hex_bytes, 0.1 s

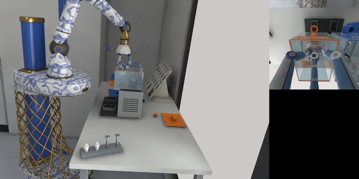R -55 309 1330, -1 100 -1, 47 2 88, 15, tips 0 -14 146, 13 8 146, -13 8 146. Base. Camera 1349, 3 32 95, 100 -9 0

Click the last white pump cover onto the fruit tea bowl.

8008028A8800800800FF3800800800800800800800800800800800800
